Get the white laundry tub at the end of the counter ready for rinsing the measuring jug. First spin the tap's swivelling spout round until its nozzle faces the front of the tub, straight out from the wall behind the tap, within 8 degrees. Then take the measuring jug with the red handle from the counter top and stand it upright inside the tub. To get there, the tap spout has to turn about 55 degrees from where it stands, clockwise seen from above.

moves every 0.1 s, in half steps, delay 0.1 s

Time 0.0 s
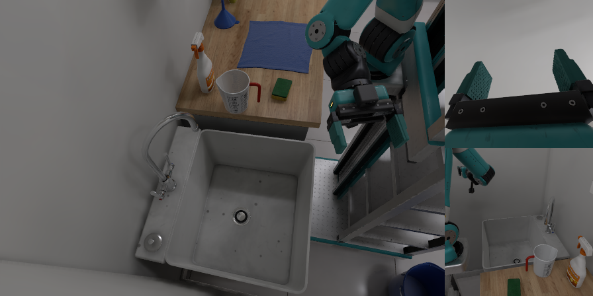C562 R552616305505507400600498505094e575562391

hold
R495502504502498505500
R488508512508496514500
R478514523515492524500
R470520531522488534500
R457524541526486543500
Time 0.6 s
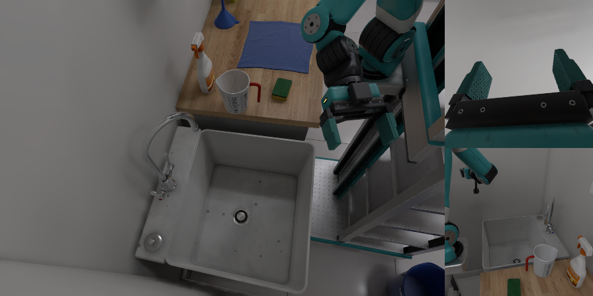C562 R548618308508516402599511510094e575561393

R445530553530482552500
R432538568534478557500
R425540573535478559500
R419540578533478560500
R413540581533480558500
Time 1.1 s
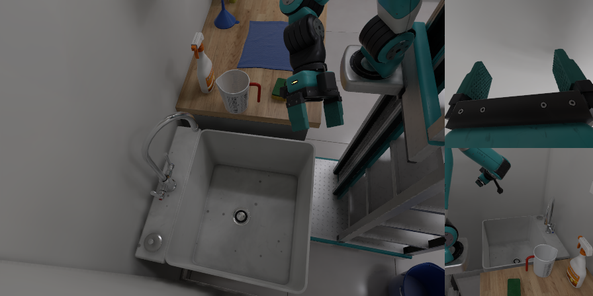C562 R531627325509548412578551535094e574561398

R412540581531482554500
R411538580528484553500
R408540583527486551500
R410538582527488549500
R411538580527486551500
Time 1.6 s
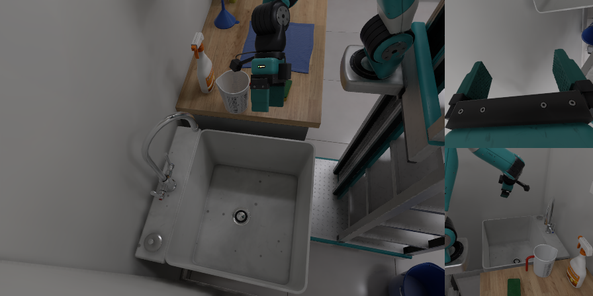C562 R505639349489571430536568563094e568563403

R408542579530484552500
R407544572531480554500
R409544565532476556500
R409546556533472560500
R410546545535470559500
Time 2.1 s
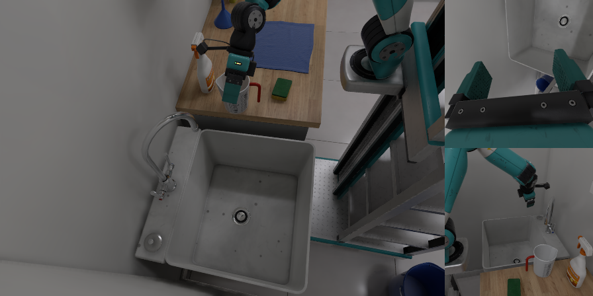C562 R483649367467576445493556582094e560566405

R420544532533470553500
R428542521530472548500
R441538511527476541500
R452532502523482531500
R471520498515490519500
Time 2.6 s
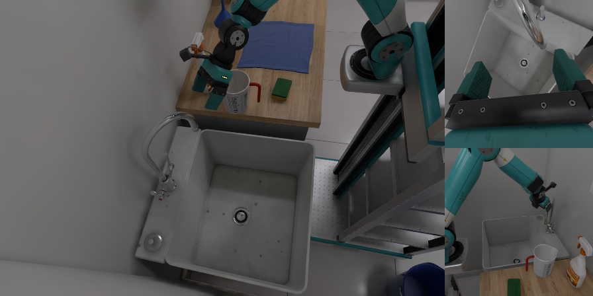C562 R464660374448572454453521586094e548573405

R488508499506496508500
hold
R500500500
hold
hold
R486512498504498505472
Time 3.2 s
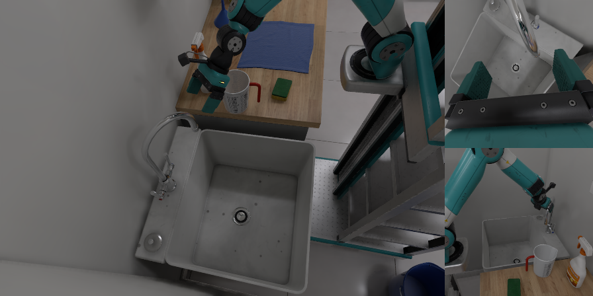C562 R461662373445571456450514585094e545575405

R472526495509494509500
R457542491514488518500
R451546489520484524500
R451548483514488518500
R460542483506496508500
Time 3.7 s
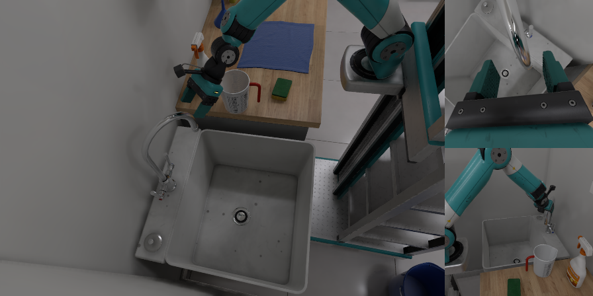C562 R453670372440568458442499581066e537582403

R468534483503498503500
R481522487501500502500
R490510493
hold
hold
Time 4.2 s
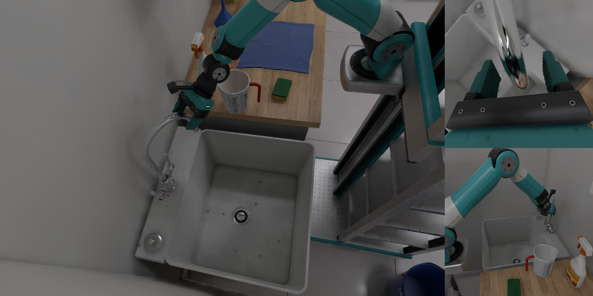C562 R445678368438567459440494580066e530590400

hold
R500500500500500500460
R500500500500500500460
R502500499500500500464
hold
R501500497
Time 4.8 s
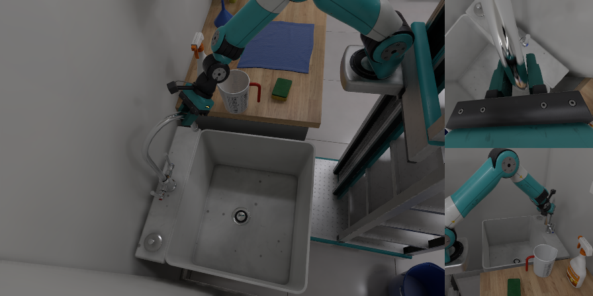C562 R445678368438567459441494580023e530590400

R508500490499506498500
R520498476497512497496
R528498461494520496500
R529500452492524497500
R529500443492528497500
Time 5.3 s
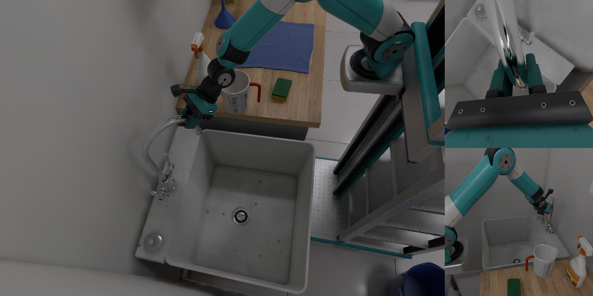C562 R450678362435567464450497586023e534587392

R525500443492528497500
R521500440492528497500
R517498435489528496500
R512498433489528496506
R506500436490528498500
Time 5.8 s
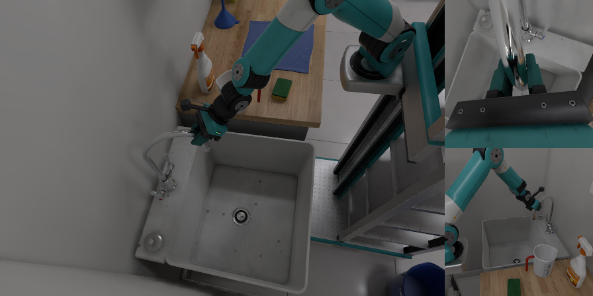C562 R456678348430567476472504596023e539586380

R500500436491526500500
R496500443491524500500
R494500452493520499500
R495498465493514499500
R496498482496506500500
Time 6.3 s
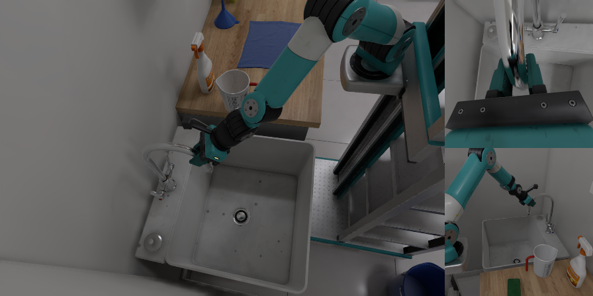C562 R456678333427567489495511599024e541591365

R499498494498502501500
hold
hold
R500498500498500501540
R500498500498500501540
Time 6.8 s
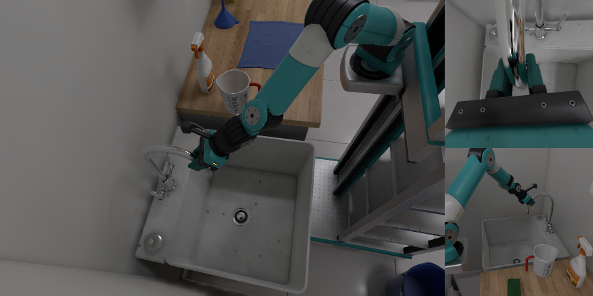C562 R455678330427567490499513599024e542592363

R500498500498500501540
R500502500500500500522
hold
hold
R503496501
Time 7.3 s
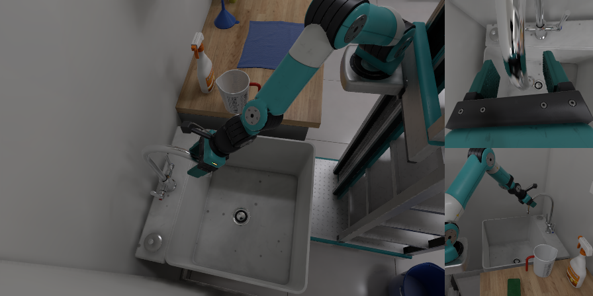C562 R455678330426567490499513599066e542592363

R517486503
R533472505
R556458512
R576450523
R595454541500500496500
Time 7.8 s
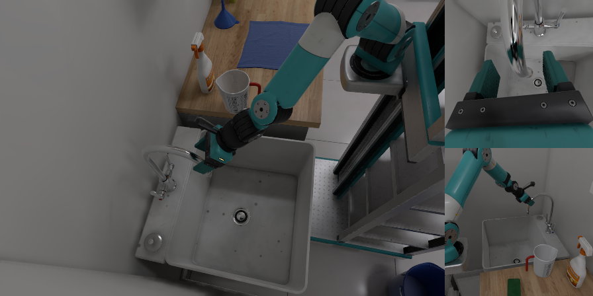C562 R462672332426567490499513599066e547586365

R604464561
R603478583501500493500
R588496599504500489500
R572512617505502487500
R557522621504504485500
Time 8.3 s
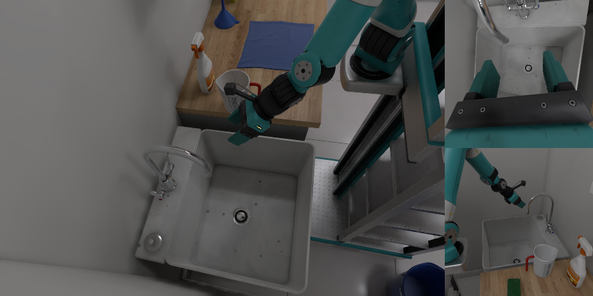C562 R488664350430571491499512599066e565568379

R547532630503506483500
R541536626503506483500
R538540628506508480500
R538542628507508477500
R536550624508508474500
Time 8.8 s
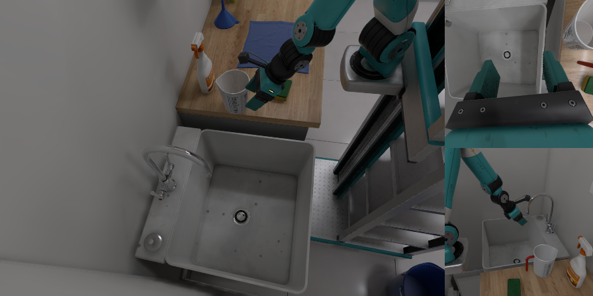C562 R501672384441581497505508600066e567564395

R534558620508508474500
R528564606506508475500
R525566594504506479500
R519558572502504484500
R517544552500504489500
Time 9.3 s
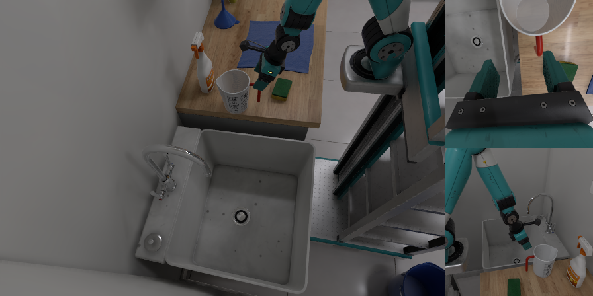C562 R509688414460592505513500599066e555569409

R510524526499502494500
R502508510
hold
hold
R497514499501502502500
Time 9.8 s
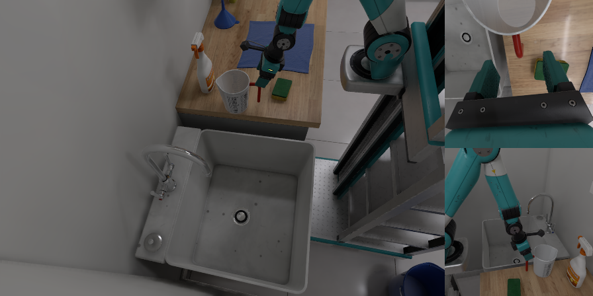C562 R511694421465594505514500599066e550572415

R493532499501500508500
R489546500504500518500
R490552502504500524476
R487550501504500524500
R489544500503500521500
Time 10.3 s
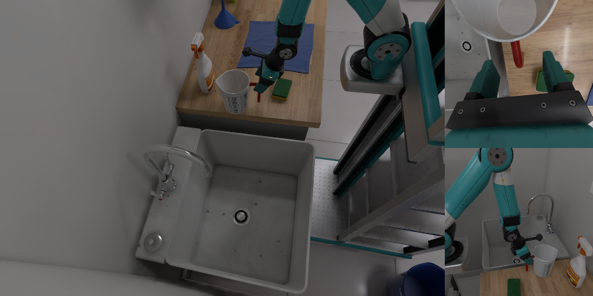C562 R509703421455589507514500599056e539581417

R494532501502500514500
R496522502
R498512501
hold
hold
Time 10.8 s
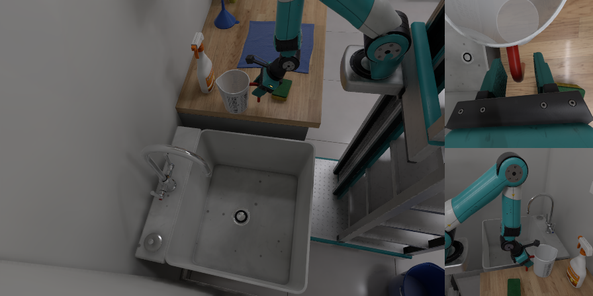C562 R507711422446584508514500599042e530592419

R500498500500500500460
R500500500500500500460
R502500499500500500460
hold
hold
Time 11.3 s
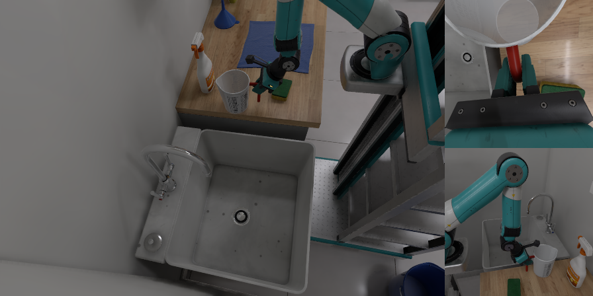C562 R507711422446583508515500599013e530592419

hold
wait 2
R497480499
R495458494500498500500
R489440474501490502500
R481436452499482503500
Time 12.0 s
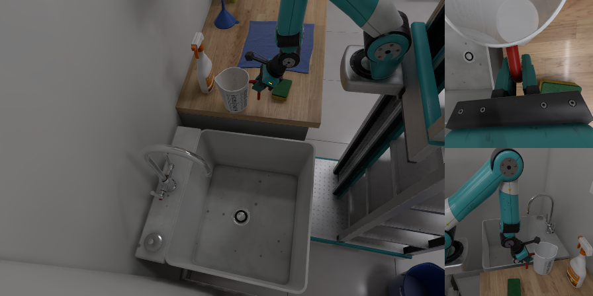C562 R506704419446584507511500599013e536584416

R475450424498472501500
R469472402500464500500
R471498392501464502500
R481518390501466502500
R490542399499472503500
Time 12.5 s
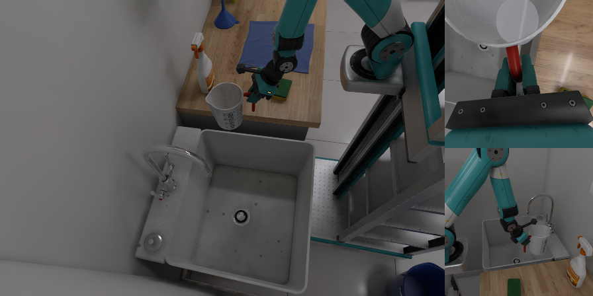C562 R500698397446584492485500599013e541578405

R497558405498476501500
R505570412500478500500
R510578414500478500500
R516582423498478501500
R518584424498478501500
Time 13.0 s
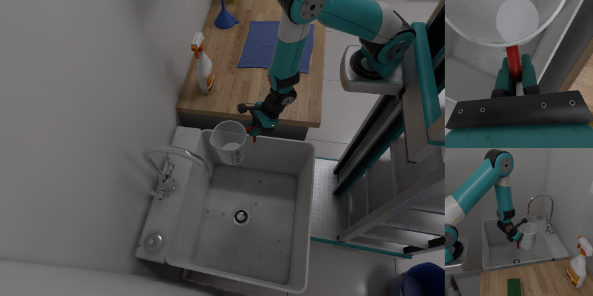C562 R501716372449584480463500593013e530593386

R516584427500478500500
R516586427500474500500
R515586430498472501500
R516586429498472501500
R516588429498472501500
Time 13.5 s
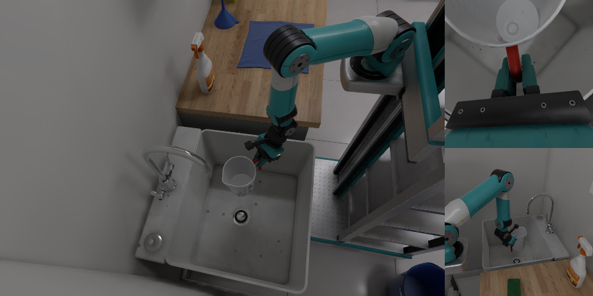C562 R505739352456584468442500581013e522617370

R516586434500472500500
R515590436500472500500
R514588439498474501500
R515592441498476501500
R517596444498478501500
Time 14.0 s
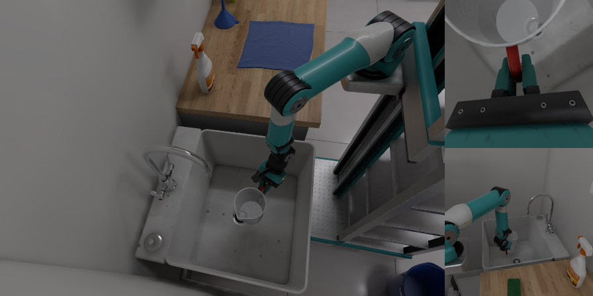C562 R510767333466584457422500562013e524647357

R515596456498482501500
R513596466500486500500
R509580481500492500500
R506562493
R502534499
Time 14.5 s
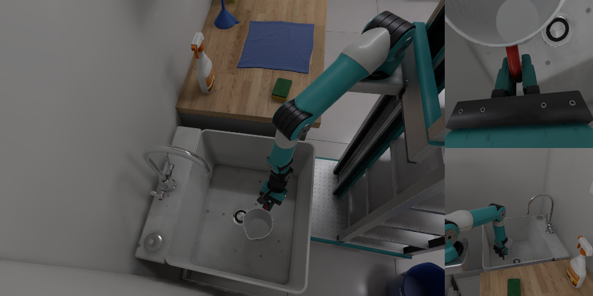C562 R513789325471584454415500553013e529667355

R500510500499500503500
hold
hold
R500516500
R500532500
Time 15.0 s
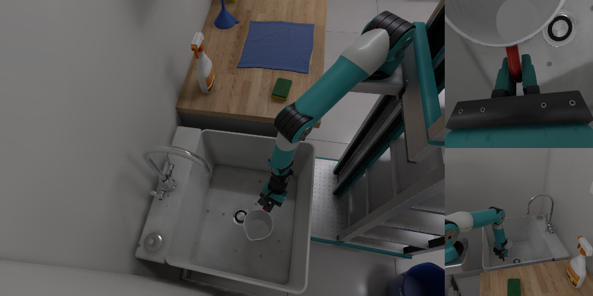C562 R513792325470584454415500553013e530672355

R501540502
R500536500
R500530500
R500518500
R498508501
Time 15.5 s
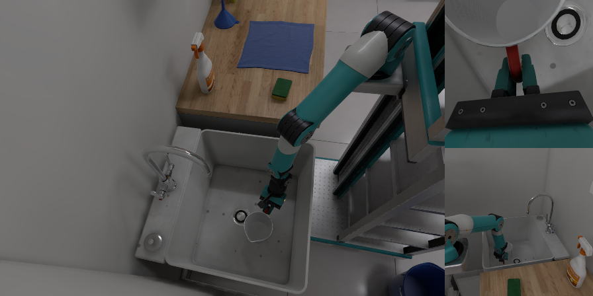C562 R513801325470584454415500553013e533682358

hold
R501504502
hold
R500504500502500499540
R500504500502500499540
R501506502502500499540
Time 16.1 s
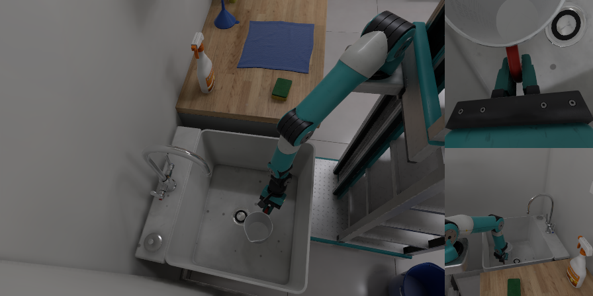C562 R513802325470583453415500553023e533683358

R500500500502500499532
R500498500
hold
R501498502
R505484506
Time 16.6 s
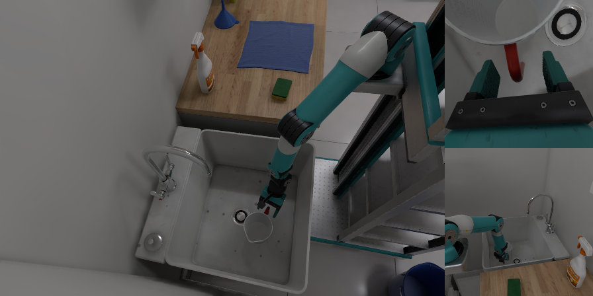C562 R513802325471584454415500553066e534683358

R508466514
R513446520
R515428524
R514410522
R511396519
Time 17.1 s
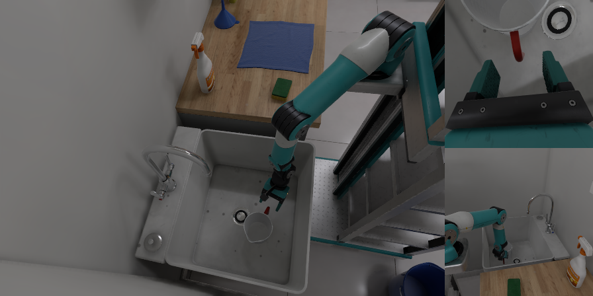C562 R516785330471584454415500553066e527666357

R508392512
R503388507
R502390504
R502388504
R503396503
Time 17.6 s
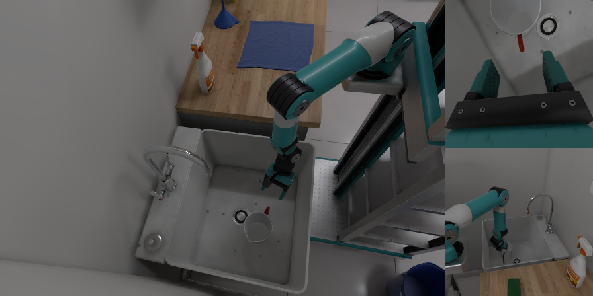C562 R518758332471584454415500553066e524642357

R502402504
R502422504
R501440502
R500468500
hold
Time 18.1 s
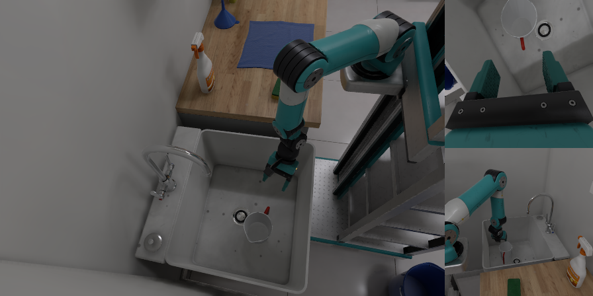C562 R518737333471584454415500553066e527619360

hold
hold
hold
hold
hold
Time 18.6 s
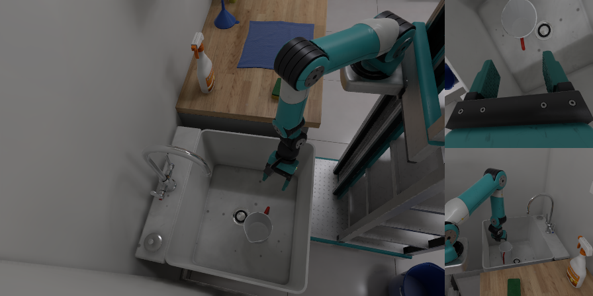C562 R518737333471584454415500553066e528618360

hold
hold
hold
hold
hold
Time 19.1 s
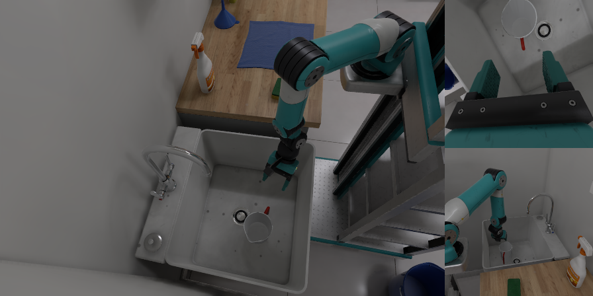C562 R518737333471584454415500553066e528618360

done
